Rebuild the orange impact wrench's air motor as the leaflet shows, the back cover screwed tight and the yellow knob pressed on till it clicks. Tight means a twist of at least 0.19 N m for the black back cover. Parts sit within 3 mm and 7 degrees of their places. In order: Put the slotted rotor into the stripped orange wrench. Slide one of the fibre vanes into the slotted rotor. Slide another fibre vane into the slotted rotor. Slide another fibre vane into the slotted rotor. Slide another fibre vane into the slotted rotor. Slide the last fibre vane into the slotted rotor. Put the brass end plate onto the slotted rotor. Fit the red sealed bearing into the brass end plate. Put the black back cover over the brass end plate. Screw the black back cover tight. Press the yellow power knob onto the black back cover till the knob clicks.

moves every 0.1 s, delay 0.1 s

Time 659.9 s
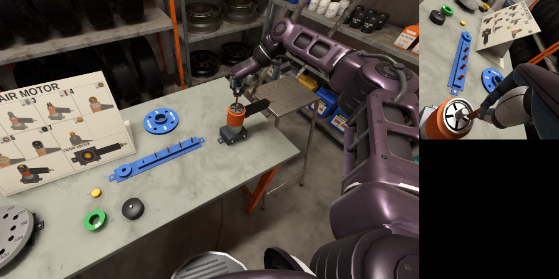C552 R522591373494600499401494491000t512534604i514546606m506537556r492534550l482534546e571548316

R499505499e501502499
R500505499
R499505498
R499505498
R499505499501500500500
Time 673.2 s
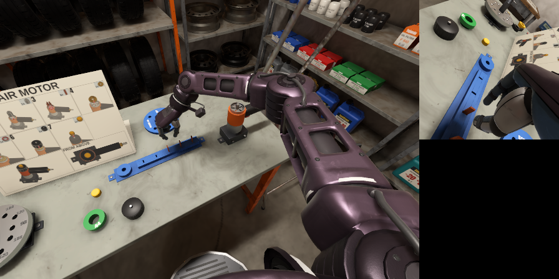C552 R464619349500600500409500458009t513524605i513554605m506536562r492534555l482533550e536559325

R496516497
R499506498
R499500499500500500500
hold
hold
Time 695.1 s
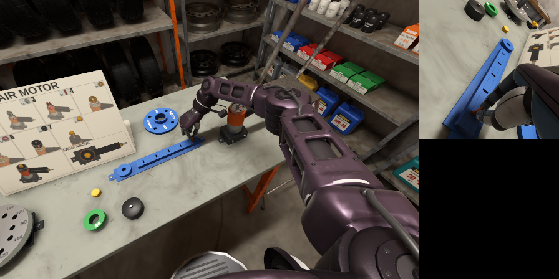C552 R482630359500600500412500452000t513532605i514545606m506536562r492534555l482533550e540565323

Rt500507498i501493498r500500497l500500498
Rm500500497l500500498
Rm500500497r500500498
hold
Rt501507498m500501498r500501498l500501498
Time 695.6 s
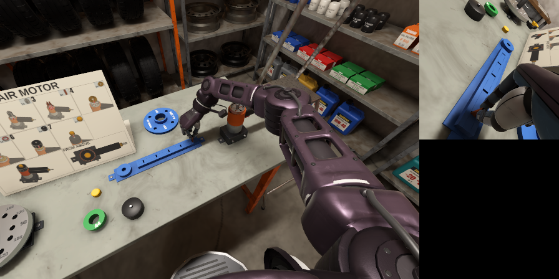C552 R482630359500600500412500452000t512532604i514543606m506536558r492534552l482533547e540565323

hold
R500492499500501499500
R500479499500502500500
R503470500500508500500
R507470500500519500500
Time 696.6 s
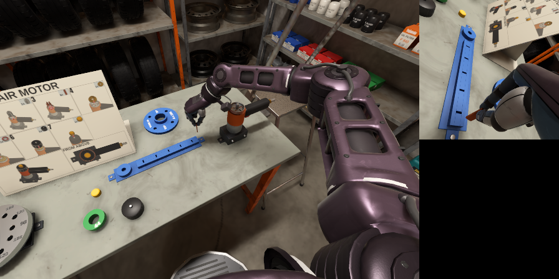C552 R487612360499600501400499501000t513531604i514543605m506537556r492534550l482534545e558552322

R510479500500530501500
R510479500500530501500e512463492
R510479500500530501500e510469492
R510479501500530501500e510478492
R511480501500531501500e511486492
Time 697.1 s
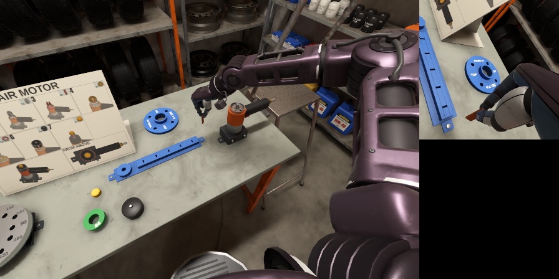C552 R493601361498600502414498552000t513531604i514543605m506537556r492534550l482534545e567536318

R511481501500531500500e507488494
R512483502500531500500e505490495
R512484502500530500500
R514485502500530500500
R515486502501530500500
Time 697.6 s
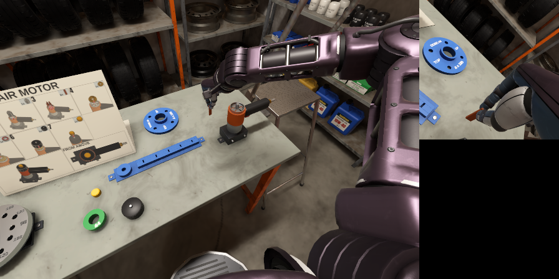C552 R500592362499600503454497588000t513531604i514543605m506537556r492534550l482534545e570530315

R516488502501530500500
R517490502501531500500
R517492502500530500500e491489501
R518493502500530500500e489486501
R519494503500530499500e489483500
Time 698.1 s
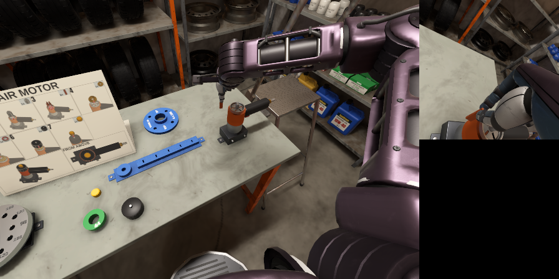C552 R509587364500600504506496600000t512531604i514543605m506537556r492534550l482534545e569527314

R521495503500530499500e484480500
R521495503501530499500e480475498
R521495503501531499500e478473497
R521497503500531499500e476479499
R518503502500526499500e481488501
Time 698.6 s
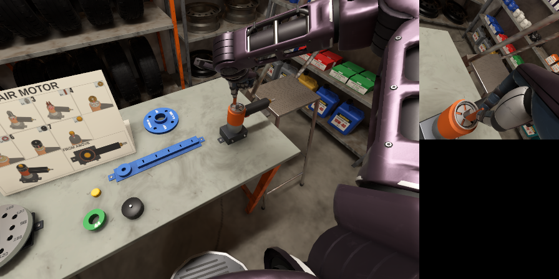C552 R520585366503600505556495583000t512531604i514543605m506537556r492534550l482534545e561516314

R513512501501518500500e487500504
R507514500501510500500
R502509500
R500502499500501499500
hold
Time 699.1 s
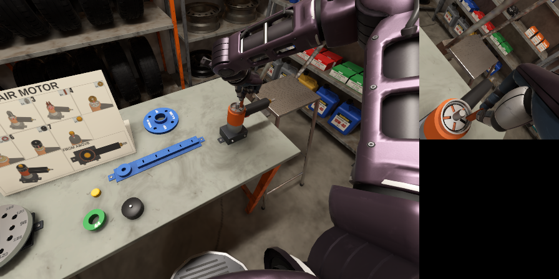C552 R525589367504600504574494567000t512531604i514543605m506537556r492534550l482534545e555514315

hold
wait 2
R499500499500501500500
R499502499500503500500
R499503499
R499504499t502507498i501494498r500501499
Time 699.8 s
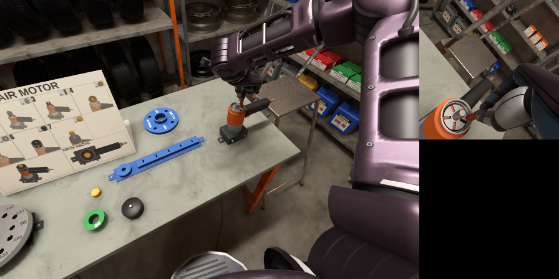C552 R525590367505600504575494566000t512531604i514543605m506537556r492534550l482534545e554515315

R499505499
R499506499
R499506499
R499505499
R500505499500501500500
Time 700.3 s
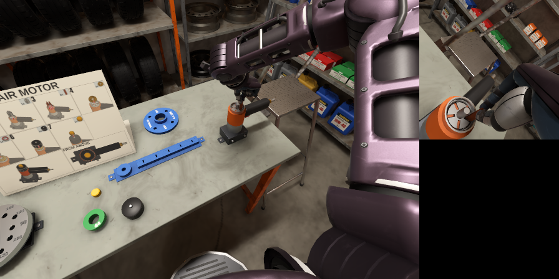C552 R525593367505600504576494565000t513531604i514543605m506537556r492535549l482534545e554516316

R500505499
R499505499
R499505499
R499505498
R499505498
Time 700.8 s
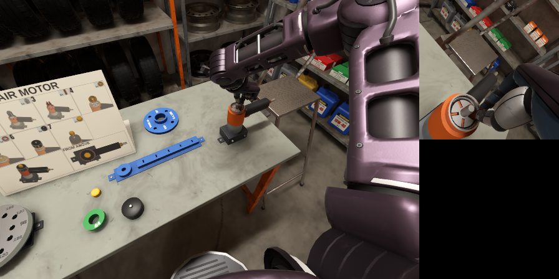C552 R525596367505600504576494565000t513531604i514543605m506537556r492535549l482534545e553518317

R499505499
R500505499
R500505499
R499505498
R499504499
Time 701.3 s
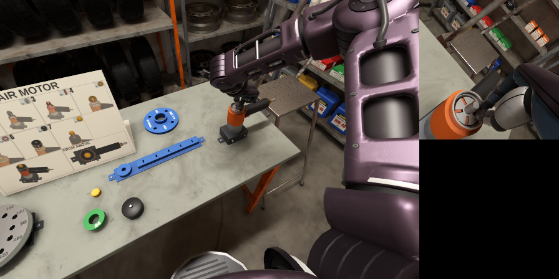C552 R525599367505600504576494565000t513531604i514543605m506537556r492535549l482534545e553520318

hold
hold
hold
Rt501504499i500497499
R499498498t500501500i500501500
R499497498t500498500i500502500
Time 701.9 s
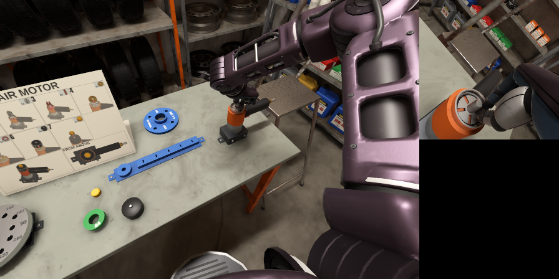C552 R525600367505600504576494565000t513531605i514543605m506537556r492535549l482534545e553521318

R499495499t500496500i499504501
R499490499t500490500i498515501m500500502r500500501l500500501
R499485499t500489500i498515499m500499504r500499504
R500484498t500495500i499510499m500499504e501489495
R500485498t500500499i500503499m500500502r500499504l500500501e501490496
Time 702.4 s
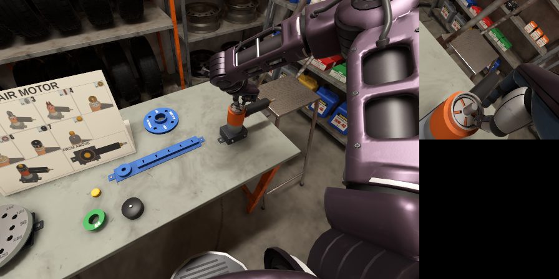C552 R525596367505600504576494565010t513522605i513553606m506537558r492535551l482534545e553519317

R499490499t500502500m500500502l500500501
Rl500500501
Rm500500502r500500501l500500501
Rl500500501
Rl500500501
Rt500499500i500501500m499500501l500500501
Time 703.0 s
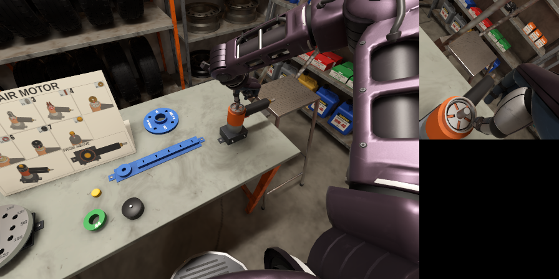C552 R525593367505600504576494565012t513522605i513557605m506537562r492534555l481534548e554516316

Rt500493501i500509502m499500508
Rt500481502i502519502m498512530
Rt500473500i505526500m499531540l501499501
Rt500475497i505521497m499549532l501499502
Ri505514497m501537514
Rm502523501
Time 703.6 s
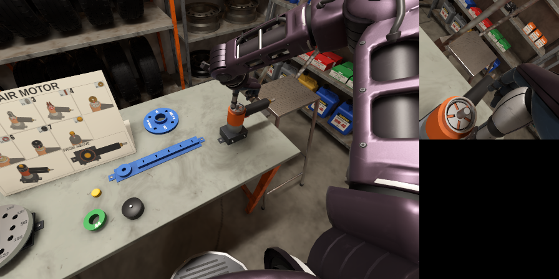C552 R525593367505600504576494565065t512497605i517583606m504565604r492534555l482533549e554516316

Rm501510499
Ri501500500
R494498496502497500500t500511501i501488501m500488500
R484496492504493500500i500488501m500488500
R474494488506489500500t500514501i500488500m500488500
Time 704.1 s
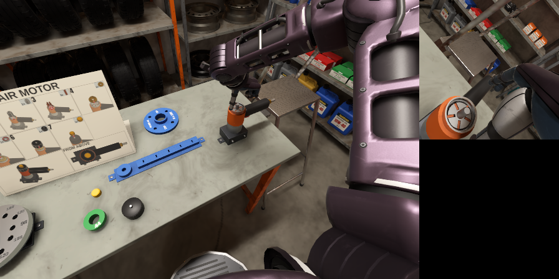C552 R524593367505600505575493566081t513492604i520586605m505586605r492534555l482533550e553516316

R466492486507486501500t500502500i500501500m500499500
R462491484508483501500t500507500i500497500m500496500r500500499l500500499e486490498
R461491483508482501500t500501500i500499500m500499500r499500500l500499500e484491498
R462492483509483501500t500506500i500495500m500497500r500500499l500500499e484492498
R462492484509483501500t500502500i500496500m500497500r500500501l500500501e483494499
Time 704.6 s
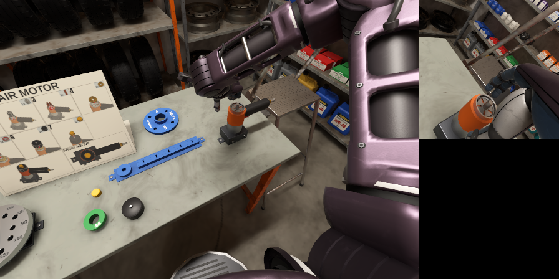C552 R508589361501598518556484581057t513505605i520575605m505574605r492534555l482533550e548512316

R462493484508483501500t500503500i500499500m500498500l500501500e482495499
R462493484508483501500t500505500i500498500m500496500r500500498l500500499e481495499
R461494484508483501500t500502500m500499500r499500500l501500500
R461494484509483501500t500505500i500496500m500497500r500500498l500500499
R462496484509483501500t500498500i500499500m500501500r500500501l500500501
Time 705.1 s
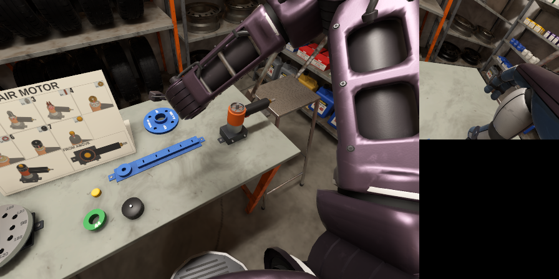C552 R488585354492594532530472591049t513510605i520572605m505570605r492534554l482533549e538509315

R462496484508483501500t500497500e479501500
R462497484508483501500e478501499
R462497484509483501500e478503499
R462498484509483501500e478505499
R462499485508483501500e478505499
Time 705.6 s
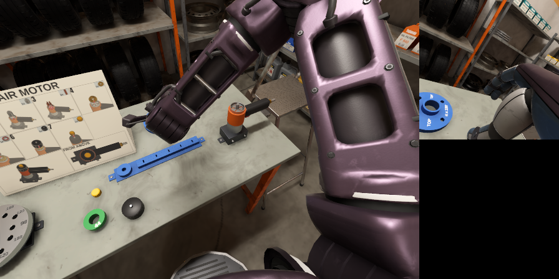C552 R468583346479588542503458591050t513508605i520571605m505571605r492534555l482533550e526510315

R462500485508483501500e482510502
R462500485509482502500e487517506
R462501484509482502500e490521508
R462501485509483501500e491525509
R462501485508483501500e493528509
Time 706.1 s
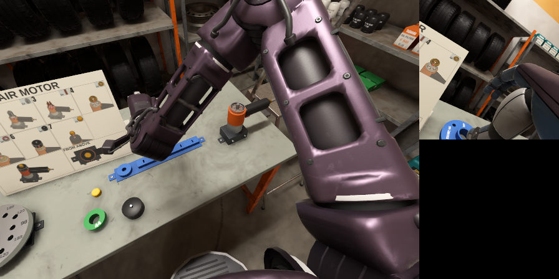C552 R448583339464581546477444580051t513508605i520571605m505571605r492534555l482533550e517517317

R462501485508483501500e495530509
R462501485509482501500e495531508
R462501485509482501500e495533507
R462502485509482502500e494532505
R462502486509483502500e493531503
